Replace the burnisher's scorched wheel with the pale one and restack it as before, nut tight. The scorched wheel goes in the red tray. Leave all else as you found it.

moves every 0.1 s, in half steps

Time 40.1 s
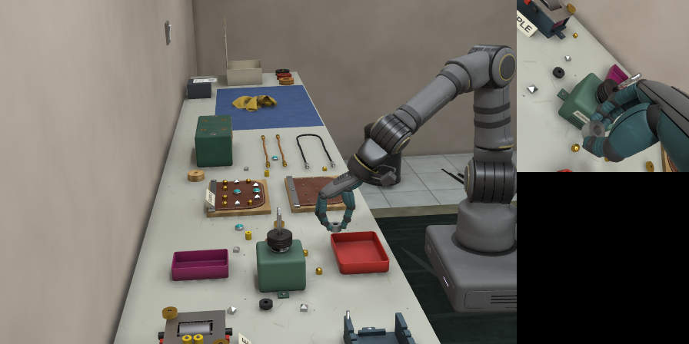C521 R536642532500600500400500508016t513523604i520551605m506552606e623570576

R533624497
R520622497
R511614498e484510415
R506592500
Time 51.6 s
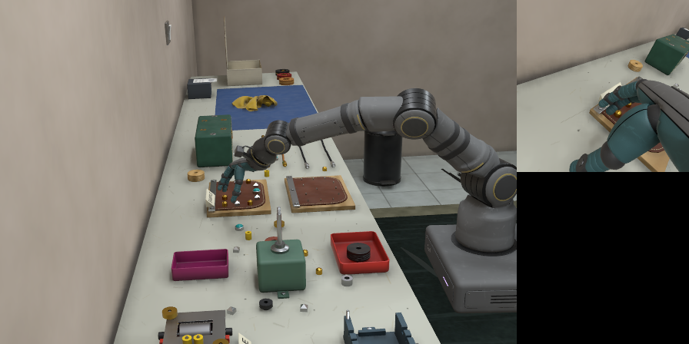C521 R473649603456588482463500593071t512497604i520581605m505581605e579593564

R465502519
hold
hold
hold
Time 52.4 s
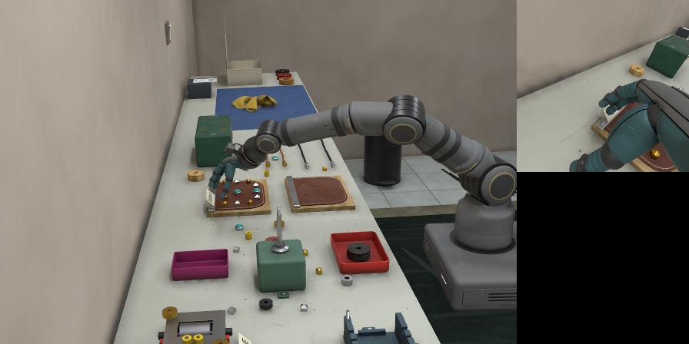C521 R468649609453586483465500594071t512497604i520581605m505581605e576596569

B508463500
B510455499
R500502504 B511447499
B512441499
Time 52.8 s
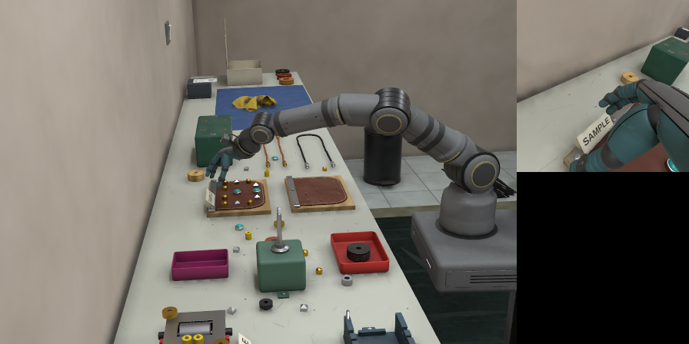C521 R464649630453586483465500594071t512497604i520581605m505581605e572596587

B513436500
B514434499
B514433499
B514435499
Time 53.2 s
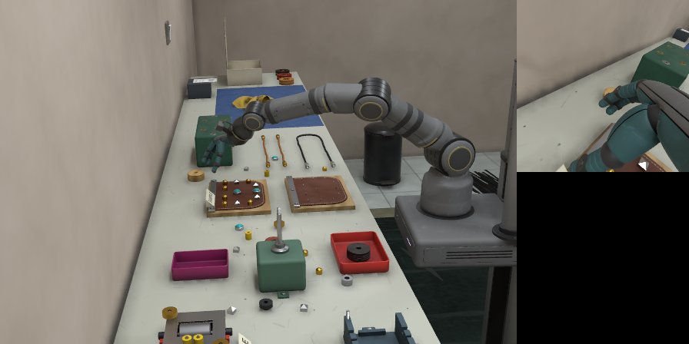C521 R459649659453586483465500594071t512497604i520581605m505581605e567596616

B513438500
B512442500
B511448499
B510456499
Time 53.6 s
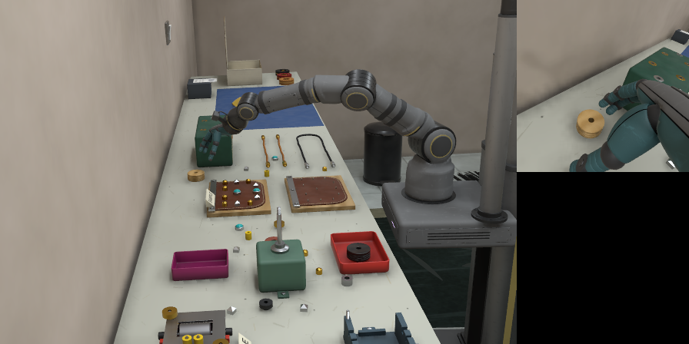C521 R455649684452586483465500594071t512497604i520581605m505581605e562596641

B508465500
B505475500
B502486500
hold
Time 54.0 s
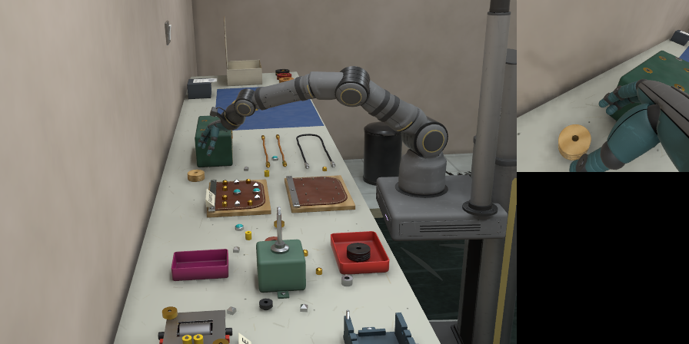C521 R453649693452586483465500594071t512497604i520581605m505581605e560596652

hold
hold
hold
R491516501
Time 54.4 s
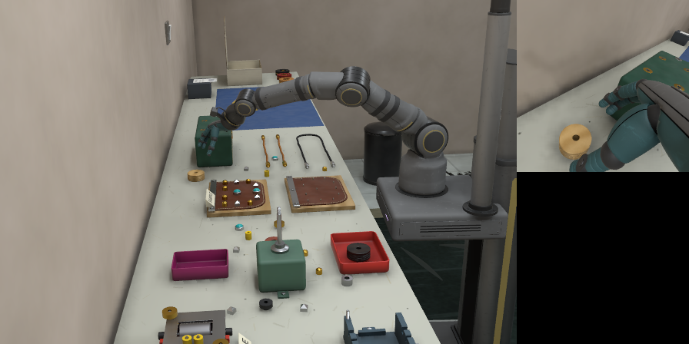C521 R453649692452586483465500594071t512497604i520581605m505581605e560596652

R483530500
R470554500
R464566500
R466566500
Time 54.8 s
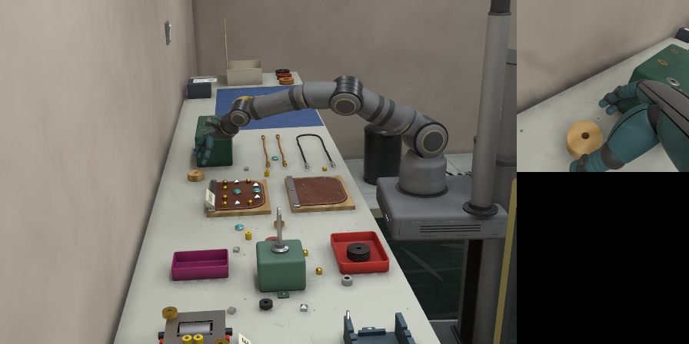C521 R448658692453586483466500594071t512497604i520581605m505581605e556602653

R474552501499498502500
R485530501
hold
R498504499500500500500
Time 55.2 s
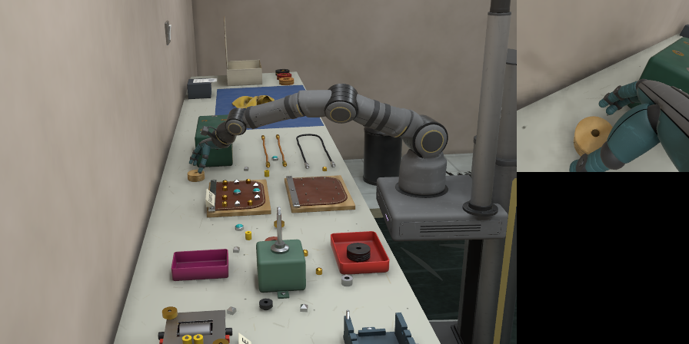C521 R445663692452586482465500594071t512497604i520581605m505581605e553608655

hold
R500502500
R499504502
R496516511
R494528521
R495542519
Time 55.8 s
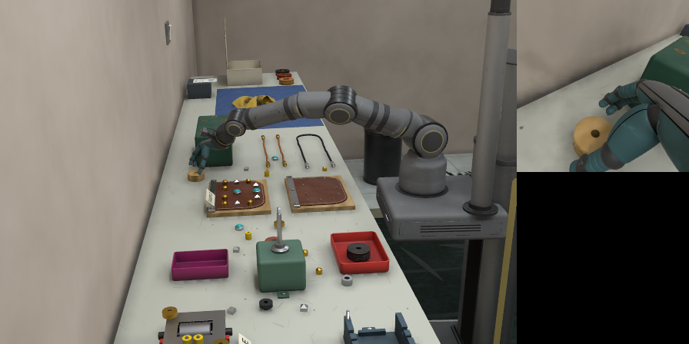C521 R445665694452586482465500594071t512497604i520581605m505581605e552610656

R498546512
R499534502
hold
hold
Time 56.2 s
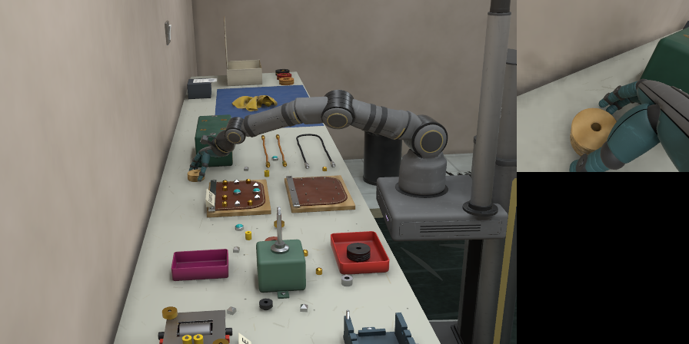C521 R444670695452586482465500594071t512497604i520581605m505581605e551613657

hold
Rt500503500i500498500m500497500
Rt500505500i500495500m500495500
Rt500505500
Rt500505500i500496500m500495500
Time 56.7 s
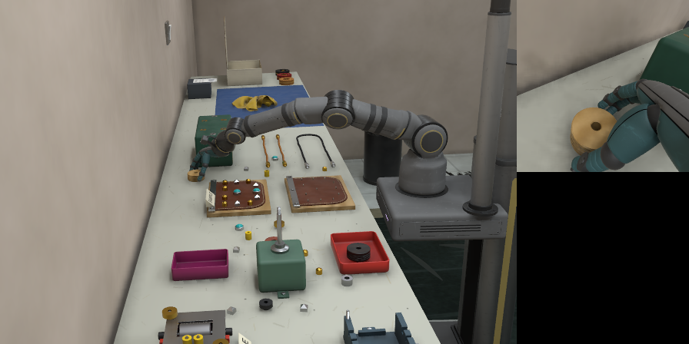C521 R444670695452586482465500594062t512502604i520577605m505577605e551613656

Rt500505500i500495500m500495500
Rt500505500m500495500
Rt500505500i500495500m500495500
Rt500505500i500495500m500495500
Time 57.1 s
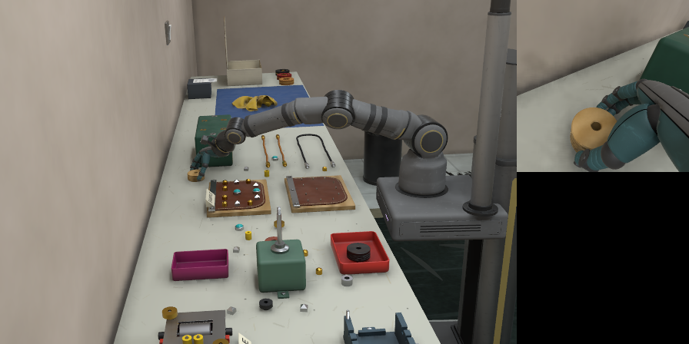C521 R444670695452586482465500594052t512507604i520571605m505571605e551613656

Rt501500500i500495500m500498500
Rt500503500i500499500
Rt501510500i500497500m500496499
Rt501517499i499495500m500493499
R499500502t501518498i499493499m500492498
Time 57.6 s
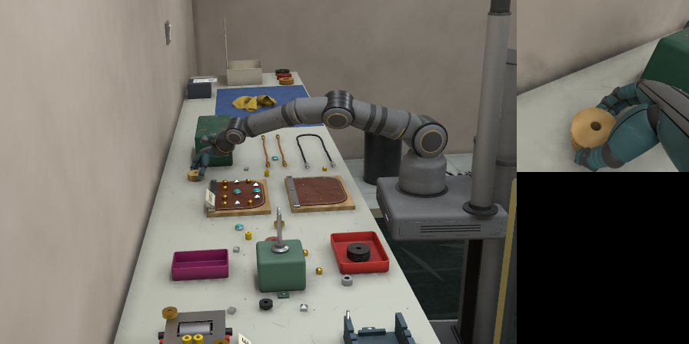C521 R444670695452586482465500594048t513509605i520570606m505569605e551613656

R499484502i499491499m500491498
R501464498
R510436484500494500500
R521416467500486500500t500517498
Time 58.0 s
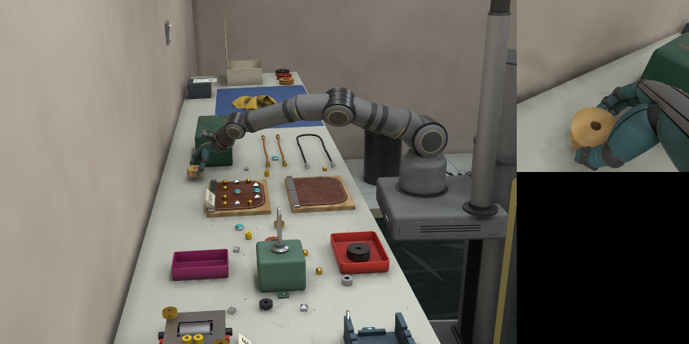C521 R445665695452586482464500593047t513509605i520569605m505569605e552610656

R536412443500474500500
R547418426500468500500
R554430411498462499500
R556438406498460499500
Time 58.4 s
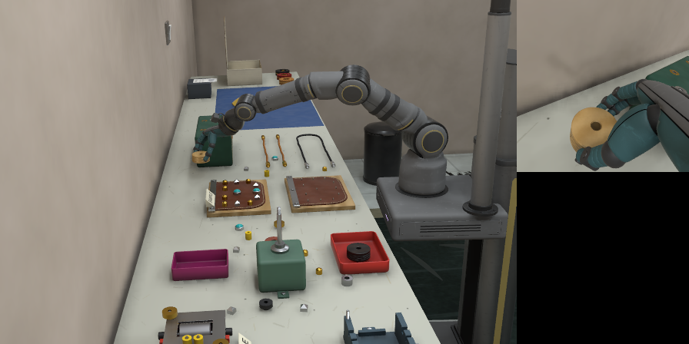C521 R452650682456586474448500586047t512509605i520569605m505569605e562593654

R557444402501458498500
R558446400501456498500
R560448401501456498500
R560450401498456499500
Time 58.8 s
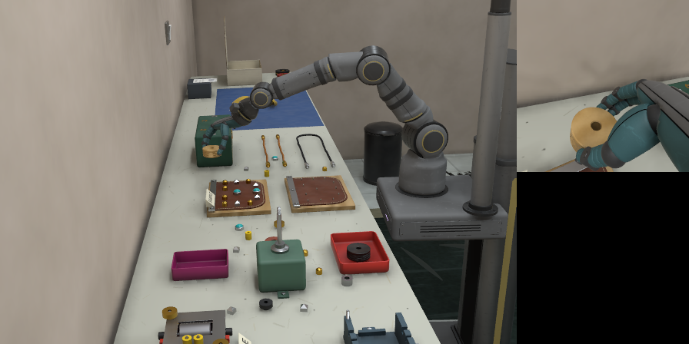C521 R463640665465586464428500570047t512509605i520569605m505569605e575581655

R560450401498456499500
R558450400498458499500
R558448400500458500500
R559448398500456500500
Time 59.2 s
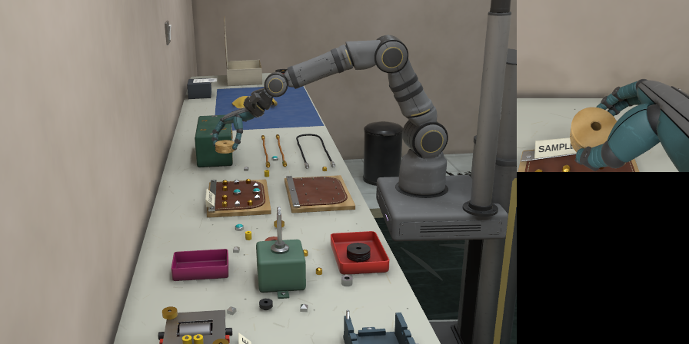C521 R473631646475586456413500549047t512509605i520569605m505569605e586575657

R559450398498456499500
R558454400499456497500
R557460402499458497500
R553468407500460500500
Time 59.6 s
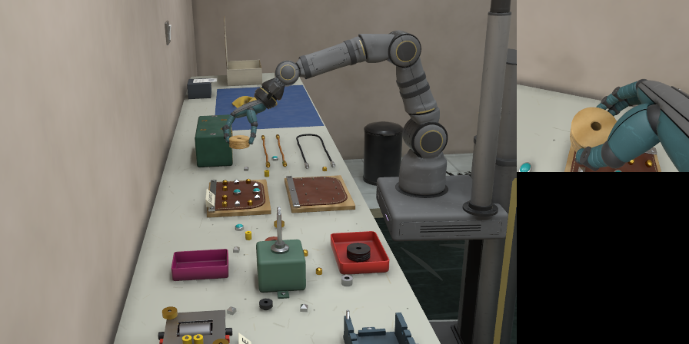C521 R484622628488586451403500524047t512509605i520569605m505569605e593572657

R544486427500468500500
R529502449498478499500
R515510476
hold
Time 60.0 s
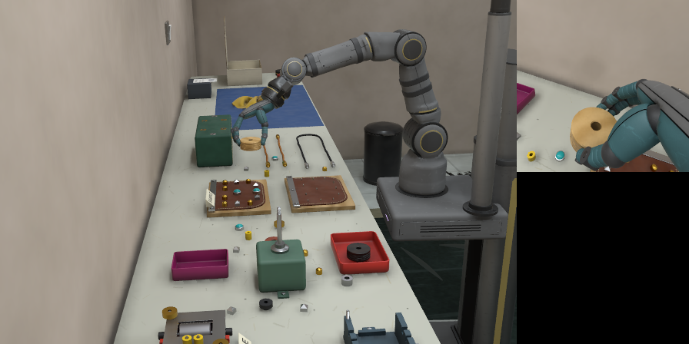C521 R491621618496586449400500509047t512509605i520569605m505569605e595572657

R500502500500498500500
hold
hold
hold
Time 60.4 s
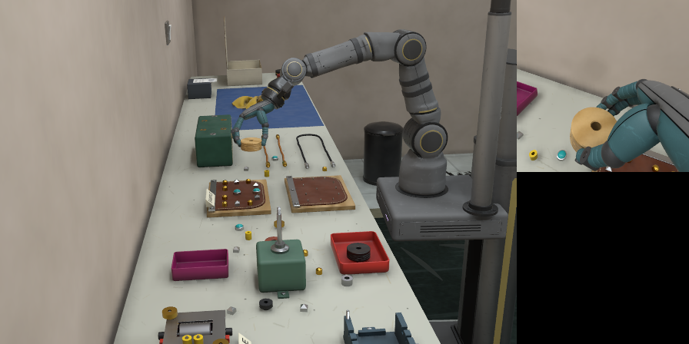C521 R491621617496586449400500508047t512509605i520569605m505569605e595572657

B499506500
R500502500 B497516500
B494527500
B491537500
